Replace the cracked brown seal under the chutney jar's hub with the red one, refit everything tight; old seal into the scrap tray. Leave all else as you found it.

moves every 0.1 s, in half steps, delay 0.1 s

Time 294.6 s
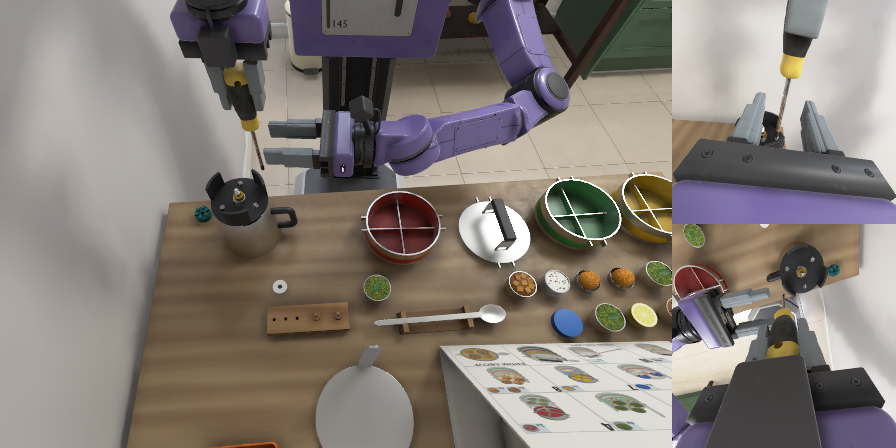C560 R470586350500600500400500503033e455526432 L476606349400504504504500600045e600619392

R493502468500394500500 L534628491502488438500
R491502460500374500500 L538644489503486430500
R492502458498368500500 L542648490503484426500
R493500462498378500500 L542632490500486434500e493412484
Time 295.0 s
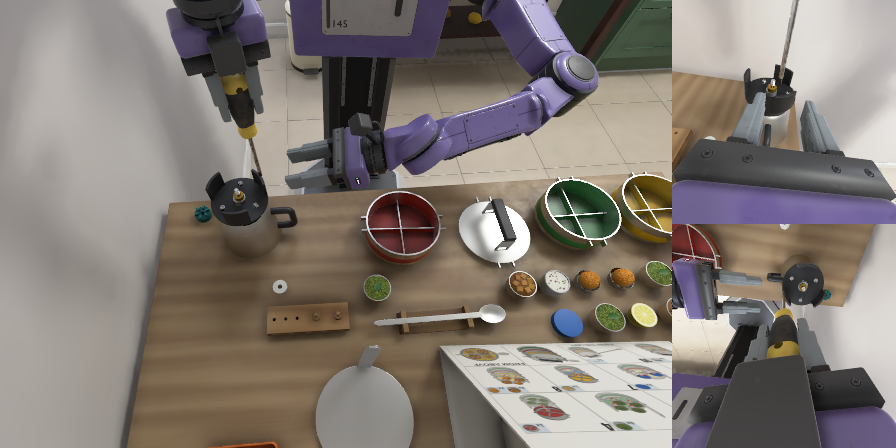C560 R469586345500600500410500456033e449529427 L482624348405533498498498600045e607609391

R493500468498400500500 L534608491500488444500
R497500478498428500500 L524574493499492462500
L514540497
R500500496500482500500 L508516498500498490500
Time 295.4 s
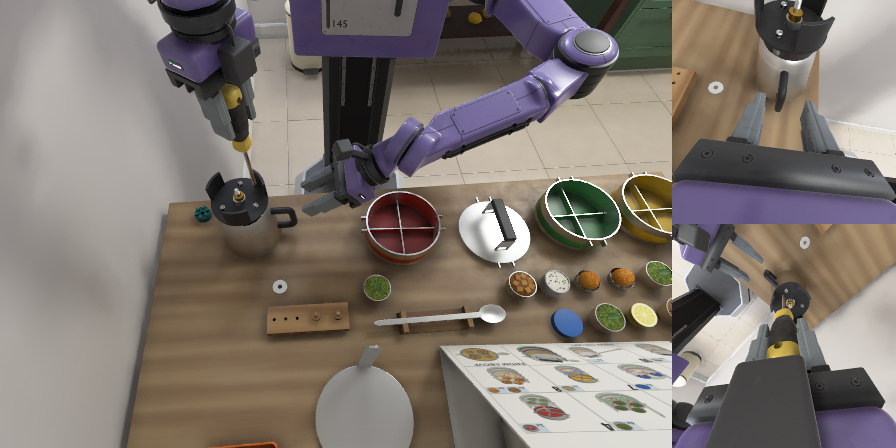C560 R468587340500600500451500413033e444534420 L488643347421561493490500600045e605597389

hold
hold
hold
hold
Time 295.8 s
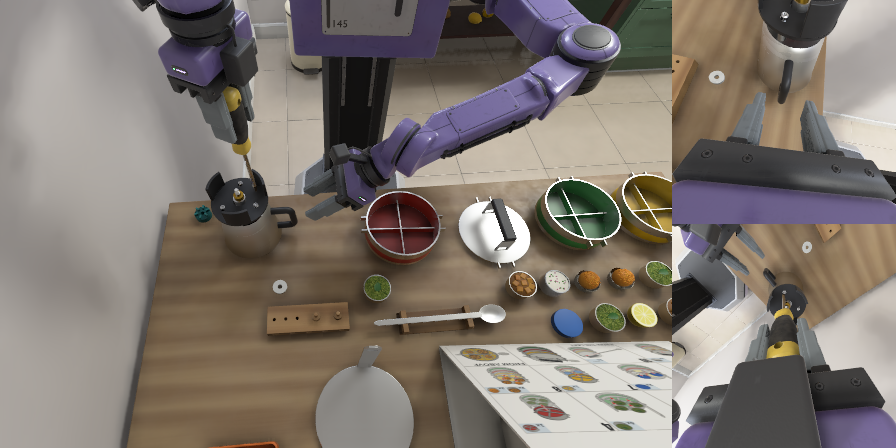C560 R468587339500600500458500409033e443534419 L489645347424564492489500599045e605596388

R500498500
R500502502500486500500 L492506500
R496506502500458500500 L476520499
R492514504500426500500 L460532499
R488520506500398500500 L450542498500498500500
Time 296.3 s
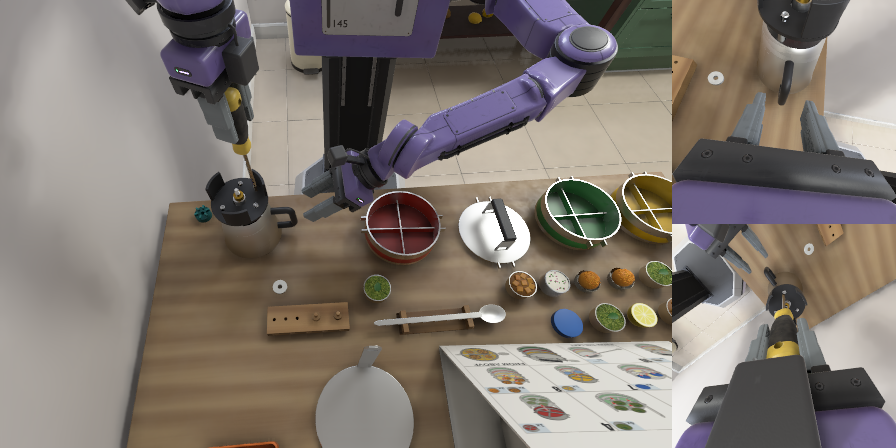C560 R468587339500600500469500405033e442535419 L487646346424564492490500599045e604596388

R488522506500392500500e446528490 L448542496
R490520506500404500500 L452540496
R494512504498430500500 L464530499
R496506502500460500500
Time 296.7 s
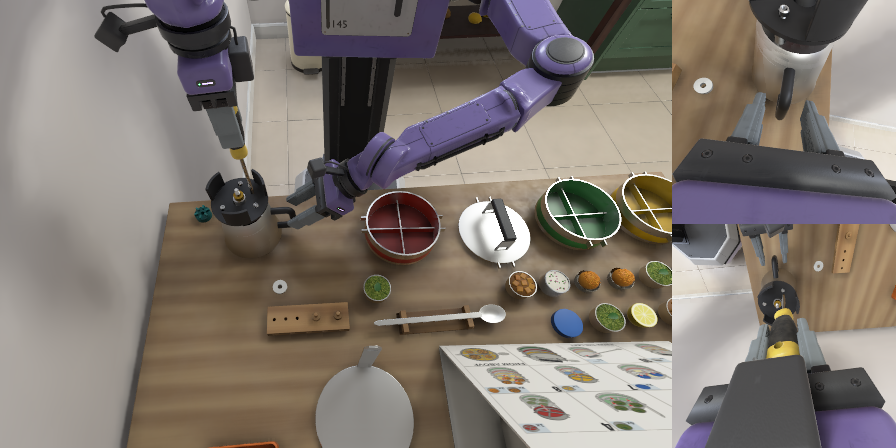C560 R466591340500600500524500403033e435538418 L479653346424564492489500599045e596600386

L492508500
L498502500
hold
hold
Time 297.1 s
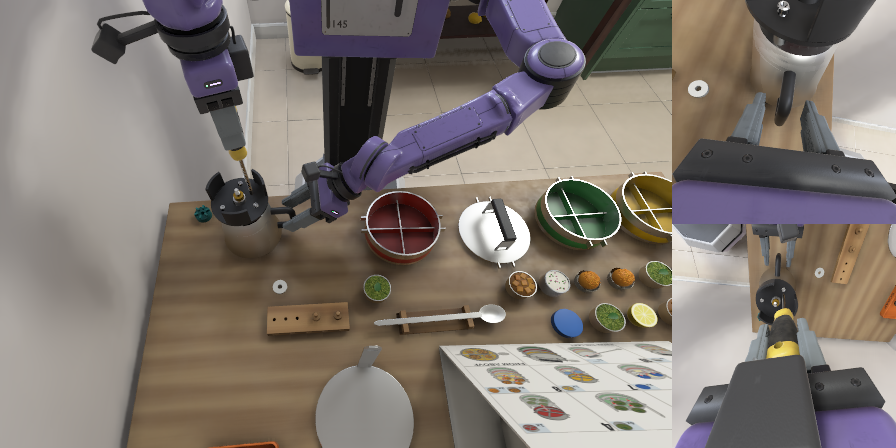C560 R465591340500600500535500406033e432540417 L477654346424564491489500599045e593601386

R500508502500482500500 L500498500500500500460
R500518502500464500500 L500498500500500500460
R502528502500444500500 L500498500500500500460
R502532500500436500500 L500500500
